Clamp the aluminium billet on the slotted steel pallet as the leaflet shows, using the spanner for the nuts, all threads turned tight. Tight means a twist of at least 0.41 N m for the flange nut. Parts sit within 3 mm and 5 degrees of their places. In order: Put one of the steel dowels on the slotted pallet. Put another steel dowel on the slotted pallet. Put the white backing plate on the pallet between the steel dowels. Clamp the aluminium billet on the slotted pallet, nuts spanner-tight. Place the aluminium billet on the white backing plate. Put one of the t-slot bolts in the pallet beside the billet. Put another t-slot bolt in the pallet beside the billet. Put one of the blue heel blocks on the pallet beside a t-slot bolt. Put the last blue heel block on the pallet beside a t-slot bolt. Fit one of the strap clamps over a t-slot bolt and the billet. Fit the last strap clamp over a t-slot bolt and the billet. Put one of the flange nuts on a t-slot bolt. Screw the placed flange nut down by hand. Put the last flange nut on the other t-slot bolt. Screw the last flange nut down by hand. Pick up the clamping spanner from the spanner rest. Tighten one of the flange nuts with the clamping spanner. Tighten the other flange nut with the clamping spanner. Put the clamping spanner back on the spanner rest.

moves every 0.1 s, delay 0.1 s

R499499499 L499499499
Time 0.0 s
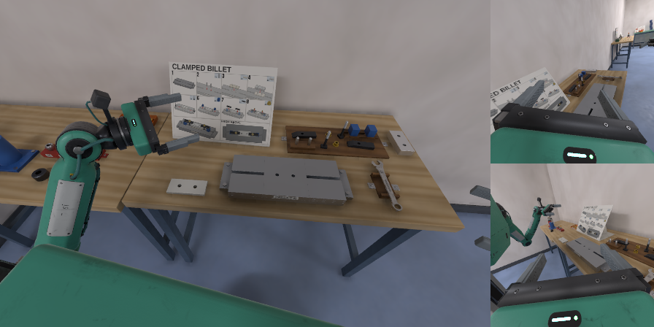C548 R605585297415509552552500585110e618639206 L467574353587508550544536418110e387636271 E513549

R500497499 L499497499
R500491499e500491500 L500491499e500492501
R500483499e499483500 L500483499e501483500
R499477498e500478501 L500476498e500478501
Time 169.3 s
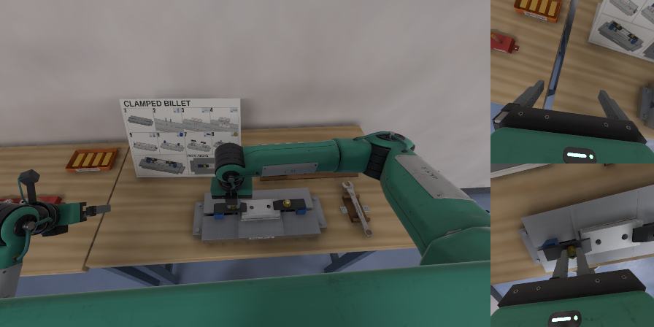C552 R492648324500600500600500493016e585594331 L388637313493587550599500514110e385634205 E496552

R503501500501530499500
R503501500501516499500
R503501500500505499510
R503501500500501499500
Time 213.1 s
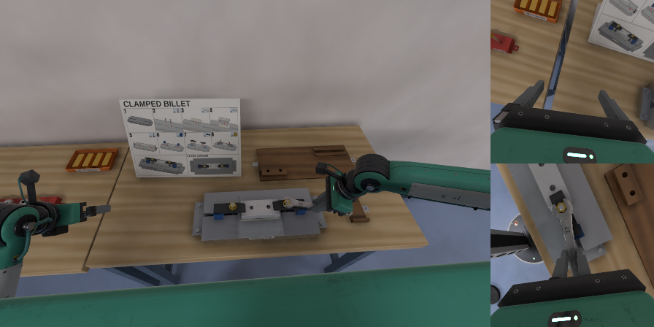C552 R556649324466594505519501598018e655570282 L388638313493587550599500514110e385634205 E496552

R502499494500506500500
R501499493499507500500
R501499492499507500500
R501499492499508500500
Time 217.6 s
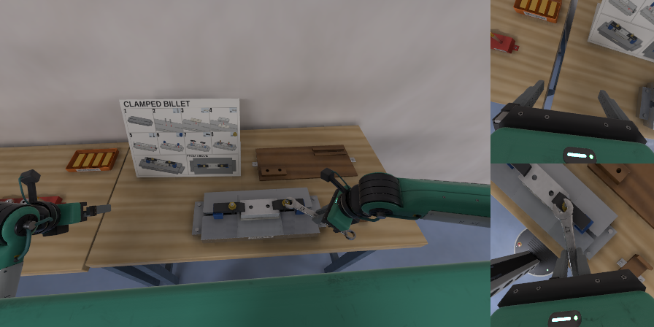C552 R548643315470594516550501587017e653572285 L388637313493587549599500514110e384634206 E496552

R441498509500486501500e459521561
R444502509500486501500e455520554
R454507508500489501500e460517541
R465510506500492501500
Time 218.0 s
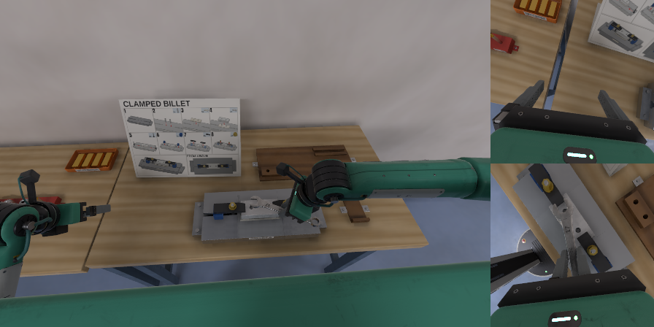C552 R526644318468594510533502594017e639579304 L388637313493587549599500514110e384634205 E496552

R480511503501495501500
R493510501501498500500
R500505499
hold
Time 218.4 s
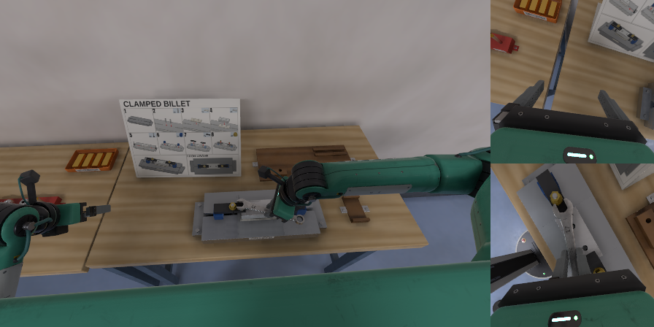C552 R518649320467594508527501596017e629585311 L388638313493587550599500514110e385634205 E496552

hold
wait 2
R499499499
R497500499500499501500
R495500499499498501500
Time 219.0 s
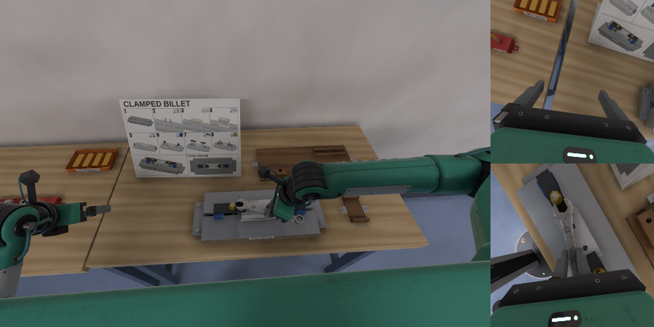C552 R518649320467594508527501596017e629585312 L388638313493587550599500514110e385634205 E496552

R495500498499498501500
R494500498500499501500
R494499499
R494499499
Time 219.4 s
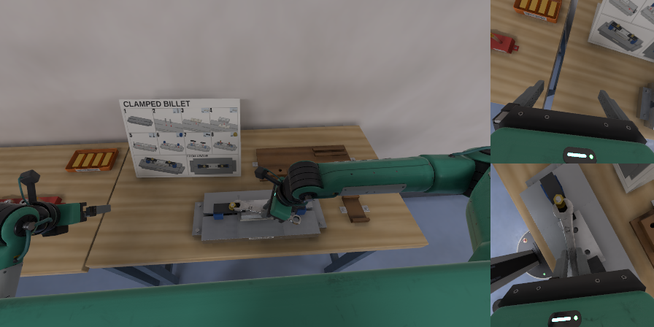C552 R515650320465594507525502597017e627586313 L388637313493587550599500514110e384634205 E496552

R495499499
R495499499
R495499499
R496499499
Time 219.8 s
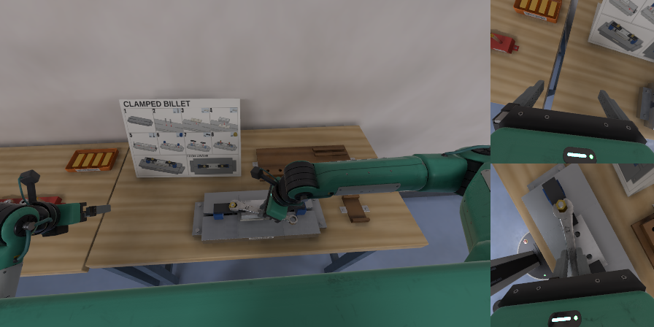C552 R513650319465594507525502597017e625587315 L388637313493587550599500514110e385634205 E496552

hold
hold
R499499495500506500500
R497499490500512500500
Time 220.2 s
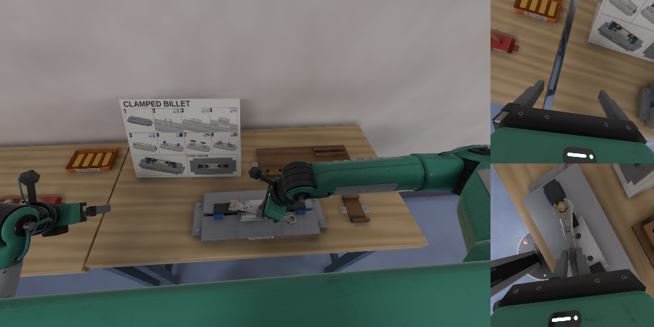C552 R512650319466594507526502596017e624587315 L388637313493587550599500514110e385634205 E496552

R495499486500517500500
R493499484500521501500e487517501
R491499483500523501500
R489499483499523500500
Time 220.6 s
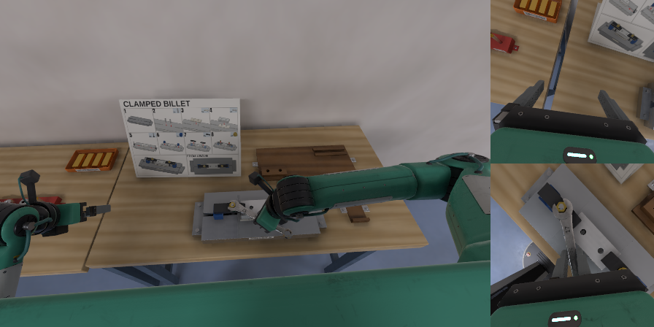C552 R510649314469593517552501585018e621593315 L388637313493587550599500514110e384634205 E496552

R488500484499523500500
R487500485500523501500
R486500486500523501500
R485500487499523500500
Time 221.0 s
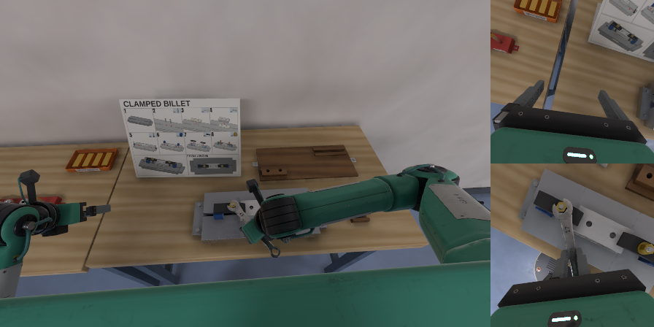C552 R505649308477593527579502561018e610605315 L388637313493587550599500514110e384634205 E496552

R484500489499523500500e463519505
R484500490500523500500e461507512
R483500492500523500500e460499516
R482500493500523501500e459496516
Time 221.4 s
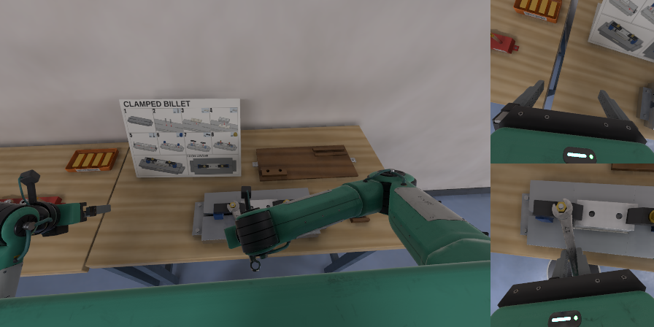C552 R499649304488593534595501530018e593613318 L388638313493587550599500514110e385634205 E496552

R482500495500523501500e460494515
R483499496500521501500e464492513
R490499497500513500500e478494508
R496499498
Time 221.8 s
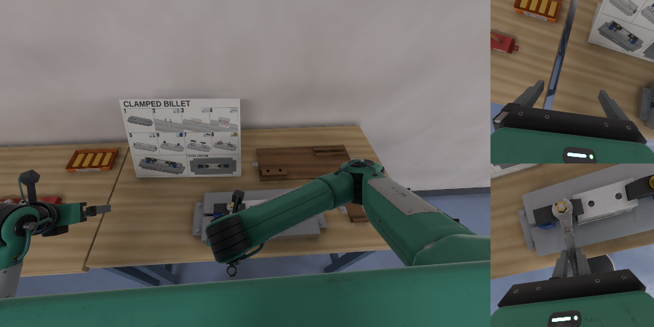C552 R492649302499593536600502498017e576610324 L388638313493587550599500514110e385634205 E496552

hold
hold
hold
R499499498500501501500
R498499498500502501500e497498502
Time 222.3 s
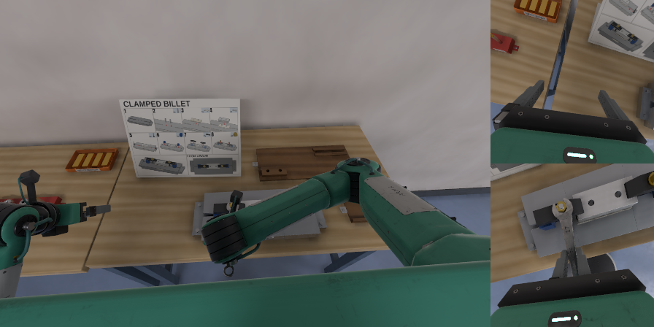C552 R491649302500593536600501497017e574610324 L388637313493587550599500514110e385634205 E496552

R496499498500504501500e494495504
R495499498500506501500e491496503
R494499498500507501500e490497503
R494499498500507501500e490497503
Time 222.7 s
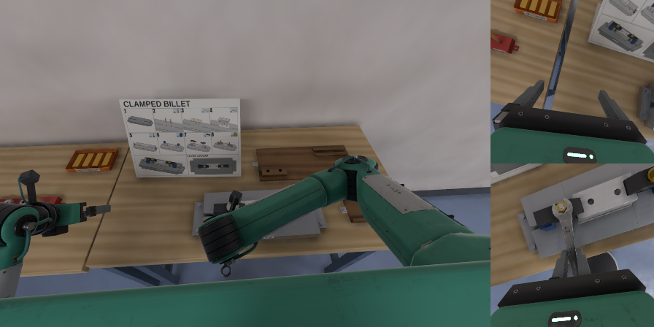C552 R490650302501593536600502492017e571609325 L388638313493587550599500514110e385634205 E496552

R494499499500507501500e490497502
R494499499500507501500e491497502
R494499499500507500500e490497503
R495499499500507500500e490497502
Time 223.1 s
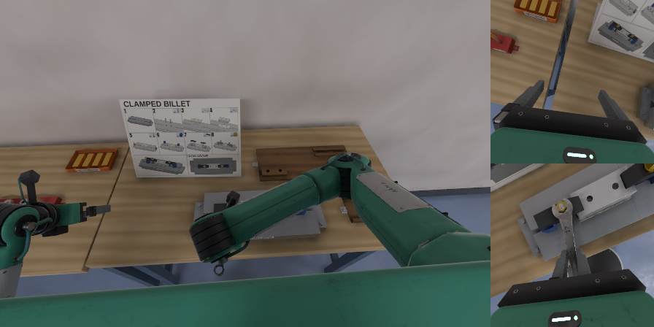C552 R488650303505593535598502480017e566607327 L388638313493587550599500514110e385634205 E496552

R494499499500507501500e491497502
R494499499499507501500e492497502
R494499500499507501500e491497502
R494499500500507501500e492496502
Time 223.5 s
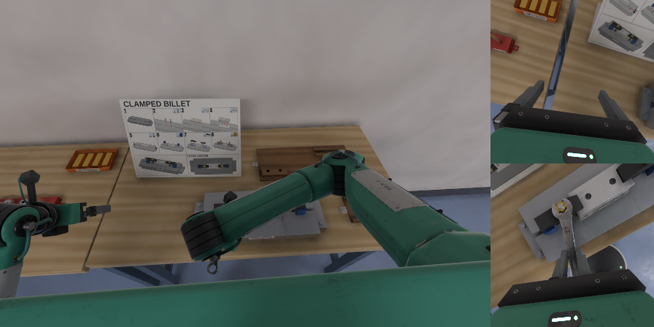C552 R486649303509593535596502472018e563606328 L388638313493587549599500514110e385634205 E496552

R494499500500507501500e492496502
R494499500500507501500e492496502
R494499500500507501500e492496502
R494499500500508501500e492496502
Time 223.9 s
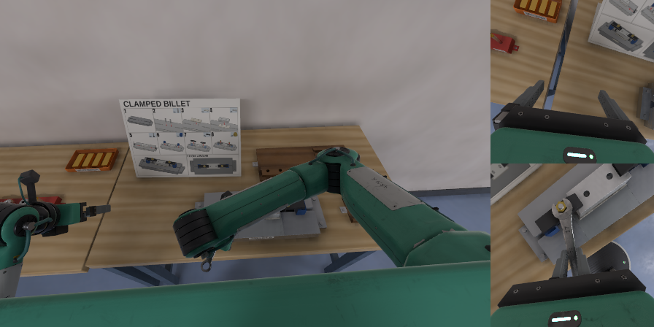C552 R484649304512593534593502463018e559604328 L388637313493587550599500514110e385634205 E496552

R494499501500508501500e492496502
R494499501500507501500e492496501
R495499500500506501500e494497501
hold
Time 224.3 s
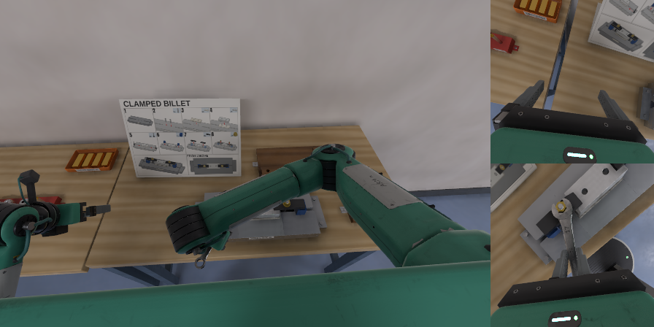C552 R482649304515593532588502453018e556602329 L388637313493587550599500514110e385634205 E496552

R498499499
hold
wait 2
R500499498500498501500e500494503
R502499497500496501500e501489505
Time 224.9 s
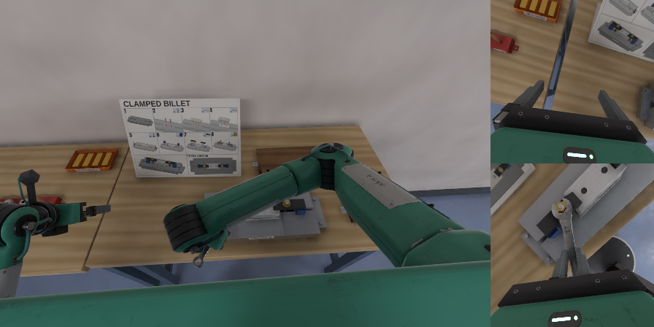C552 R481649305515593532588502452017e555601330 L388637313493587550599500514110e385634205 E496552

Re501492504
hold
R501498499500499500500
hold
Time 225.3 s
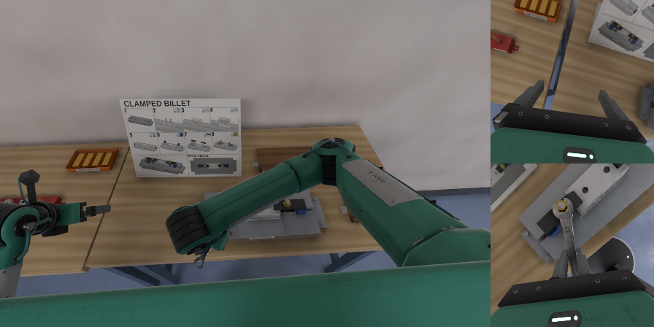C552 R482649304514594532589502454017e556599331 L388637313493587550599500514110e385634205 E496552

R501499499
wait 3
R502499499
hold
R502499499
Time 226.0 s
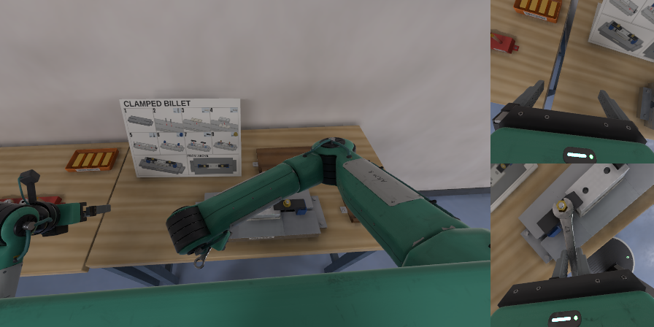C552 R482649304514594533589502455017e556598331 L388637313493587550599500514110e385634205 E496552

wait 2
R499497488e491494502
R497495477e481488503
R497494472e477486503
R502492474e482485504
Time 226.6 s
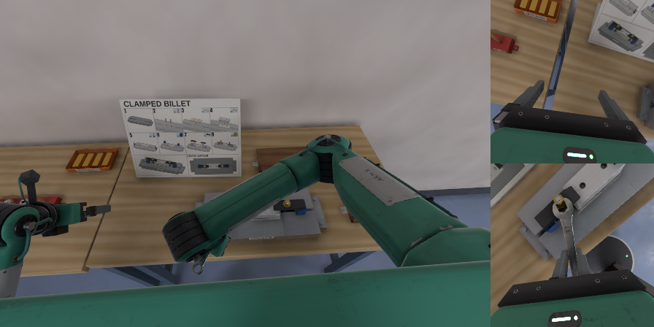C552 R481649299514593533589502455017e552596331 L388638313493587550599500514110e385634205 E496552

R522490489500497500500e509484508
R542487506500495500500e539482512
R555486516499494500500e560479512
R560486520500493500500e569475508
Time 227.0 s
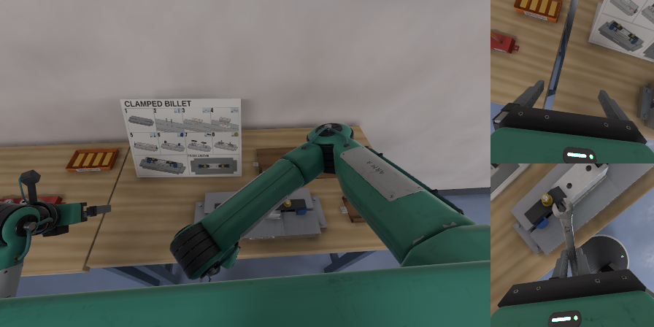C552 R493644296512594533591503460017e564587336 L388638313493587550599500514110e385634205 E496552

R559488522500493500500e575471502
R558491524500493500500e579470493
R557493528501493500500e582468484
R557496530501493500500e585476471
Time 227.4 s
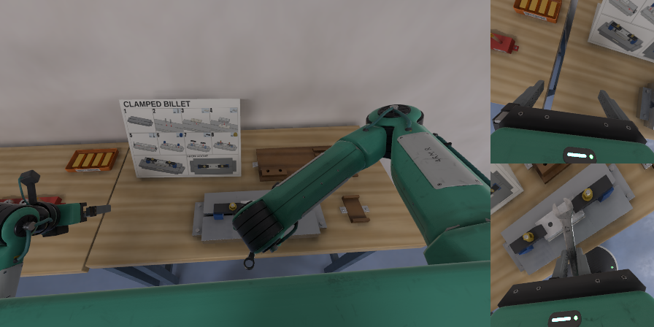C552 R515640305508594534595503469017e589577336 L388638313493587550599500514110e385634205 E496552

R558498528500493500500e584478460
R560500524500493500500e580476451
R561499520501494500500e574477442
R562500515501494500500e568480433
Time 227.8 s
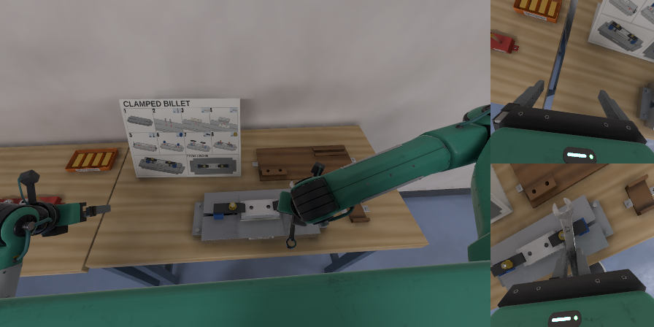C552 R540640318505594534598503480017e626566320 L388637313493587550599500514110e384634205 E496552

R563504513501493500500e560485425
R562510513501493500500e547491425
R559519513500493500500e534496433
R556526513500493499500e524498445
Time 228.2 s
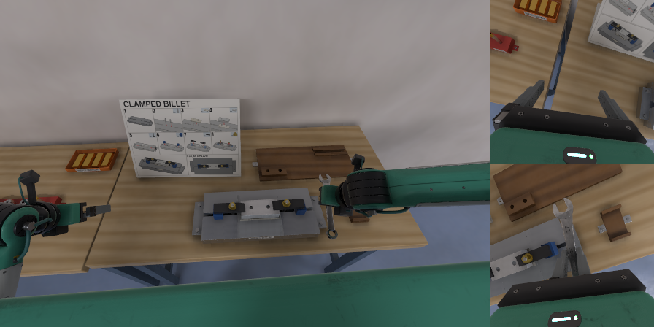C552 R567642325501594535599503490017e652559288 L388638313493587550599500514110e384634205 E496552

R553532512501493499500e515501457
R548534512501493500500e510504466
R541531510500494500500
R532526507500496500500
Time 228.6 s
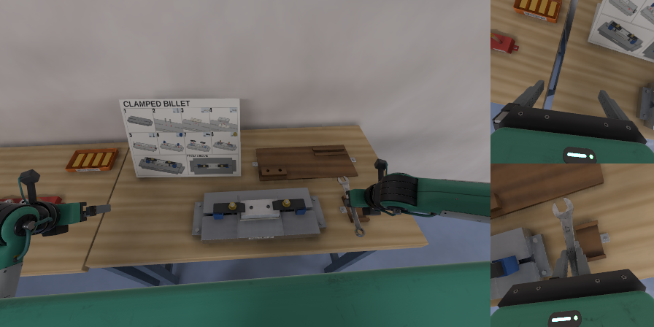C552 R590656332497594535600503501017e660560268 L388637313493587550599500514110e384634205 E496552

R517520503
R505515500
R500507500
hold
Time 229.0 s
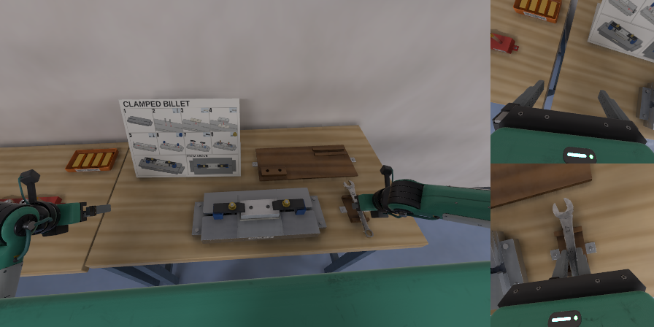C552 R599667334495594535600503505017e660561267 L388637313493587550599500514110e384634205 E496552

hold
hold
R499498499500499500500
R499499499
R499501500
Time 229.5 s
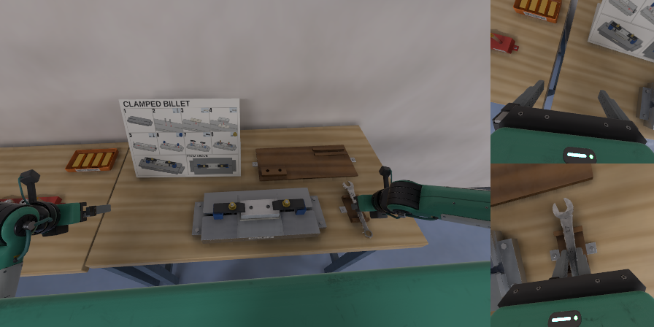C552 R599667334495594535600503506017e660561267 L388637313493587550599500514110e384634205 E496552

R499503502501499499500
R499502502
hold
R500499498
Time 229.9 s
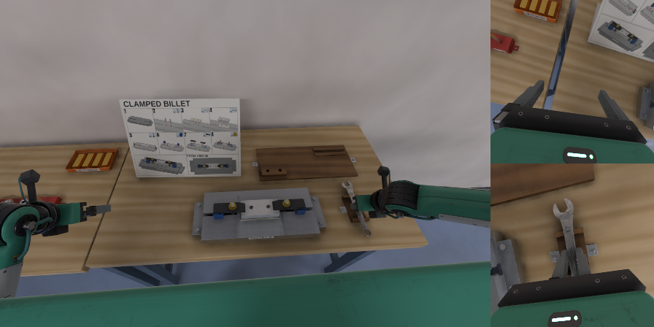C552 R599668335496593535600502507017e660561269 L388637313493587550599500514110e384634205 E496552

hold
hold
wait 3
R499499499500500500517
hold
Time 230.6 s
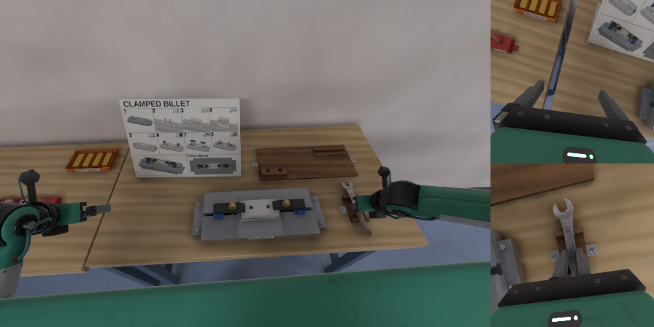C552 R599668335495593535600502507017e660561268 L388637313493587550599500514110e384634205 E496552

hold
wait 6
R499499500
hold
R499499499
